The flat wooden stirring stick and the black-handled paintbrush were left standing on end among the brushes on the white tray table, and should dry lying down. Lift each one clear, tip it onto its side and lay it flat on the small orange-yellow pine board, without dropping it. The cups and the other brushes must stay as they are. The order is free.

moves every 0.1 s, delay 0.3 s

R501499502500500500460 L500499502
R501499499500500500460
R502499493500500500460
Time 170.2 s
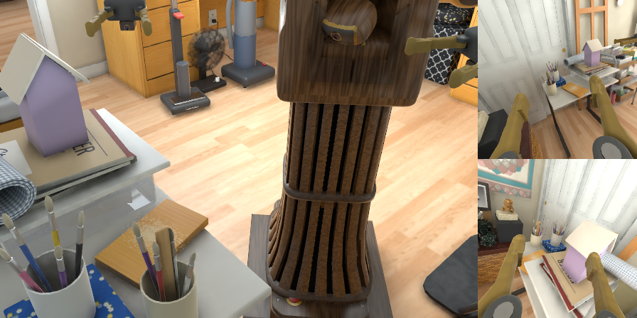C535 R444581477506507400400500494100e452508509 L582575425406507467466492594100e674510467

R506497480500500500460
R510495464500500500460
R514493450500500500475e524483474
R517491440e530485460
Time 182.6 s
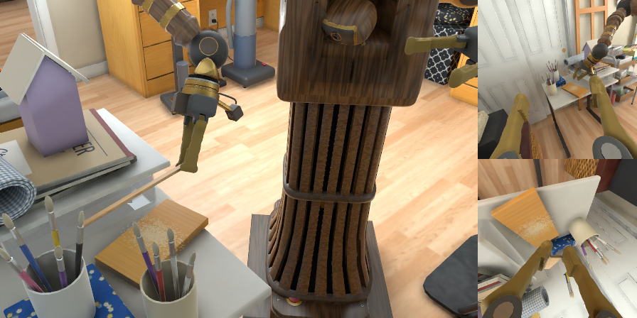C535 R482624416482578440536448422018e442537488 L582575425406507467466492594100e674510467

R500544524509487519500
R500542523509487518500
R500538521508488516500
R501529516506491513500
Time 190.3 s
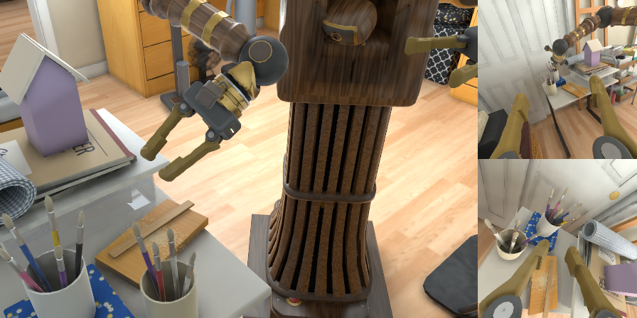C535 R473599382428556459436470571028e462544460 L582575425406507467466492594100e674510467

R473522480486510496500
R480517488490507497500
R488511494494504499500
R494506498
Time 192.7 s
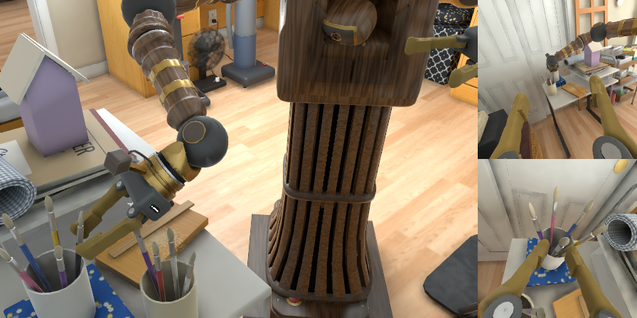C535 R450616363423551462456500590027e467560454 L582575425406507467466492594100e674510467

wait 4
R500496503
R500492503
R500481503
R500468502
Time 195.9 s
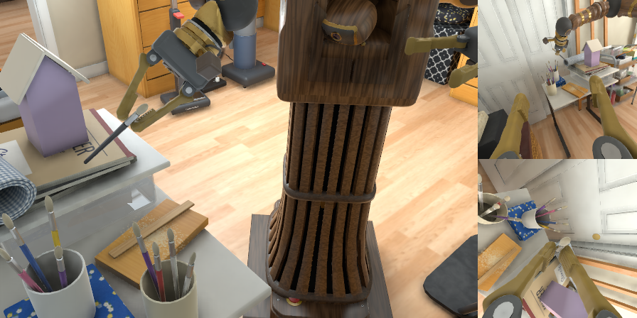C535 R467581385434560454429430511007e454534471 L582575425406507467467492594100e674510467

R510534519522474513500
R509534519521474513500
R509535518521474513500
R508535518521474514500
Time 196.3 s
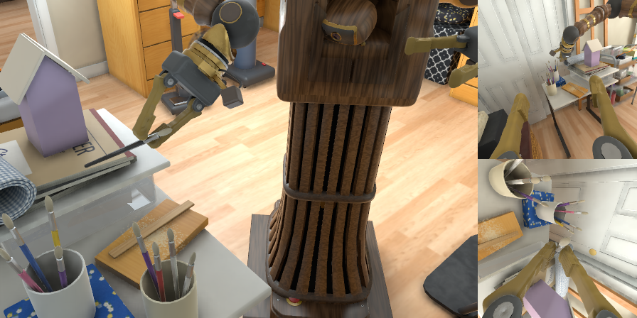C535 R471593392439563452445423469007e452535472 L582575425406507467466492594100e674510467

R508535518520474514500e504511490
R508535517520473514500
R507536517519473514500
R506536517519473514500
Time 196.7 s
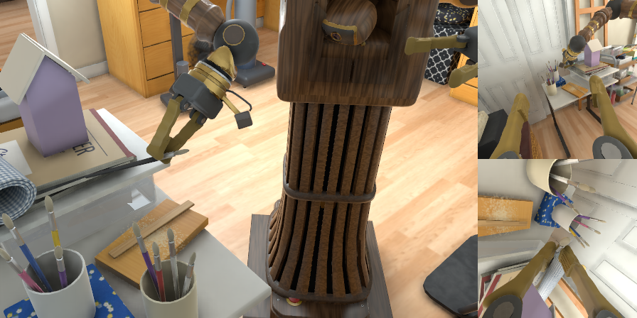C535 R473605397444566450470427438007e452537473 L582575425406507467466492594100e674510467

R506536516518472515500
R506536515518472515500
R506537515517472515500
R505537515517472515500
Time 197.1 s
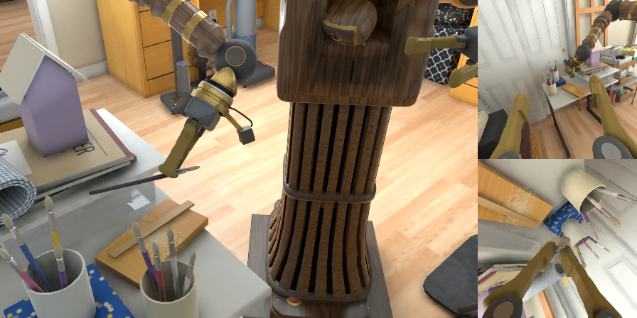C535 R475615401448568448498438421007e451539472 L582575425406507467466492594100e674510467

R504537514517472515500
R503537513516472515500e512513483
R502538512516471516500
R500538511515471516500
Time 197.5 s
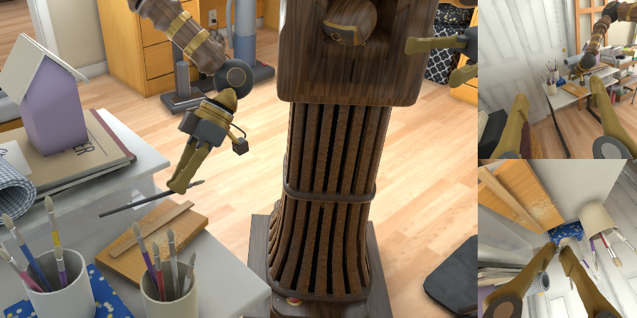C535 R477629406454570446538460416007e453541469 L582575425406507467466492594100e674510467

R499535508514473515500
R498532507512476513500
R498524505509481510500
R498517504506486507500
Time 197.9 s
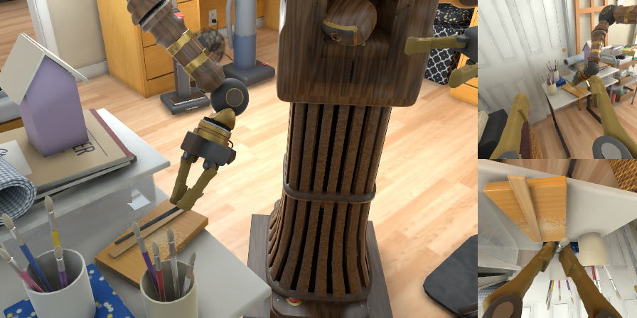C535 R478641409459572444568484429007e456543465 L582575425406507467466492594100e674510467

R498509503504492504500
hold
hold
hold
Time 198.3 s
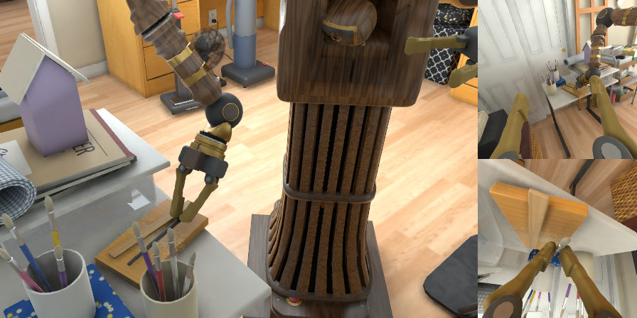C535 R477649410463573443583498444007e458546462 L582575425406507467466492594100e674510467

hold
R500500501
R500502501
R500504501
R500505501
R499505501
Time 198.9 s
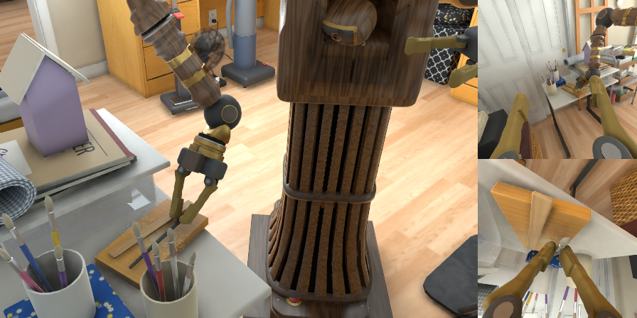C535 R477650410463574444584500445007e459546462 L582575425406507467466492594100e674510467

R499504501
R499504501
R500504502
R500504502
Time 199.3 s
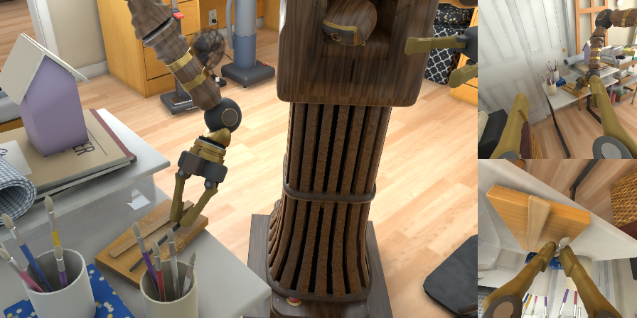C535 R477652410463574444584500445007e459547461 L582575425406507467466492594100e674510467

R500504502
hold
hold
hold
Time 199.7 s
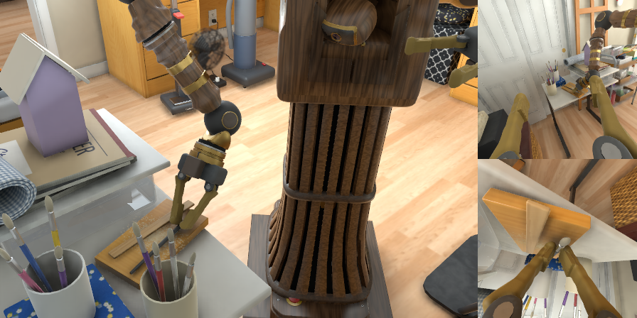C535 R477653410463574444584500445007e460548460 L582575425406507467466492594100e674510467

R500500502500499500513
hold
hold
hold
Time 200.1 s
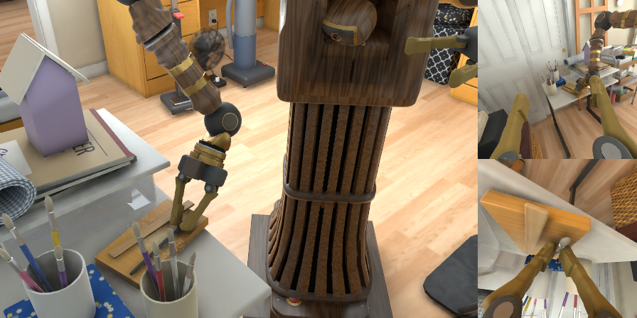C535 R477654410463574443584500445008e460549460 L582575425406507467466492594100e674510467

hold
R500496502
R500492503
R501484504
R502475506500501501524e500487503
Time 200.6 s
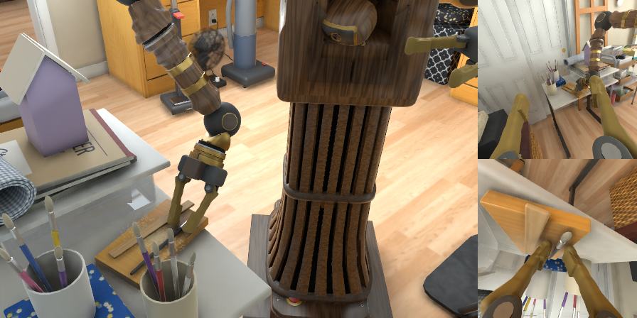C535 R477654410464574443584500446020e460549460 L582575425406507467466492594100e674510467

R504465508e498479507
R506457511e500472509
R508450514500500500500e500466513
R509448516
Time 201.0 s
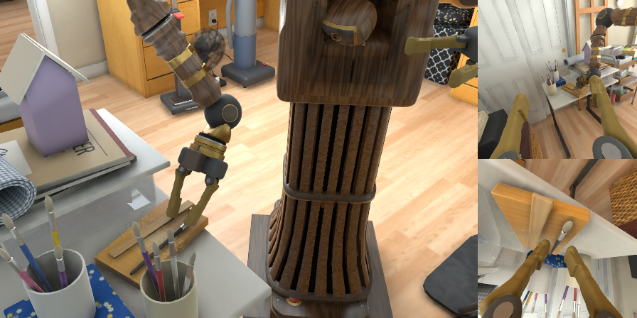C535 R478650411463574443584500446026e459546462 L582575425406507467466492594100e674510467

R509450516
R508455515
R506466512
R504476509
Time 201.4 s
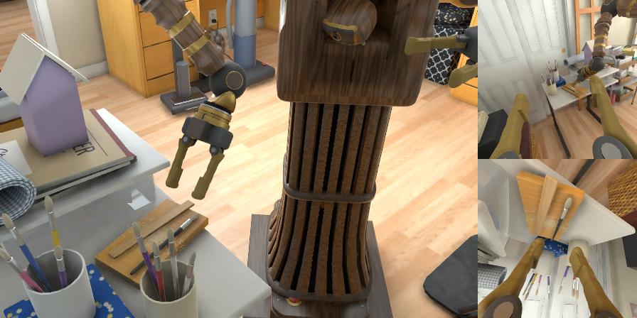C535 R480633415463574443584500446044e457535468 L582575425406507467467492594100e674510467

R502487506
hold
hold
hold
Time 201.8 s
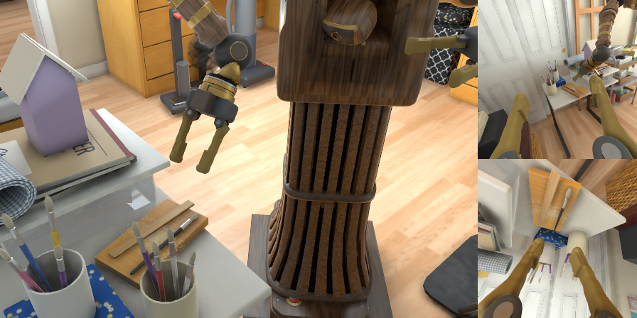C535 R483622418463574443584500446044e456526474 L582575425406507467467492594100e674510467

hold
hold
hold
hold
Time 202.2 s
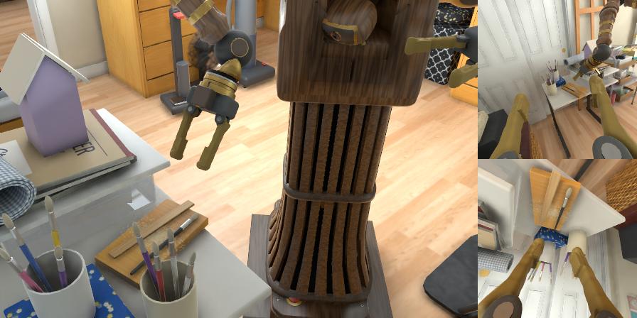C535 R483621418463574443584500445044e457525474 L582575425406507467466492594100e674510467

hold
hold
hold
hold
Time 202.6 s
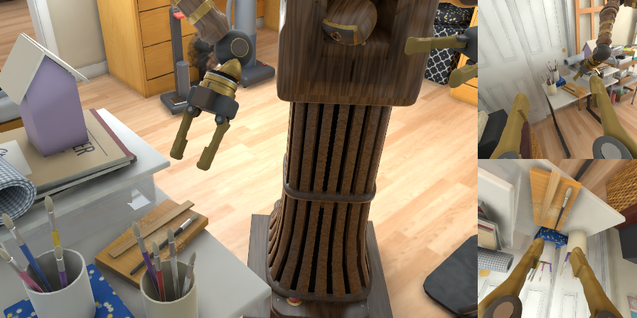C535 R483621418463574443584500445044e457525474 L582575425406507467466492594100e674510467

done
